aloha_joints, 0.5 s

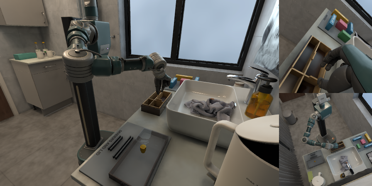R joints 59 57 -69 102 98 -55 -40, 504 -129 112, 0 6 -100, 28 96 6, 24, tips 15 28 124, 24 66 126, 6 66 125, -10 40 66, -21 39 60. Torso joints 716. Base. Camera 554 -852 426, -21 89 -42, 97 23 0
[1.034, 0.994, -1.206, 1.774, 1.713, -0.969, -0.697, 0.25, 0.015, 0.028, 0.124, 0.024, 0.066, 0.126, 0.006, 0.066, 0.125, -0.010, 0.040, 0.066, -0.021, 0.039, 0.060, 0.716, 0.000, 0.000, 0.000]

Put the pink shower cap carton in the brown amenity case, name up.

[1.036, 0.989, -1.208, 1.776, 1.706, -0.969, -0.689, 0.25, 0.015, 0.027, 0.124, 0.024, 0.067, 0.126, 0.006, 0.066, 0.125, -0.010, 0.040, 0.066, -0.021, 0.039, 0.060, 0.716, 0.006, 0.063, 0.169]
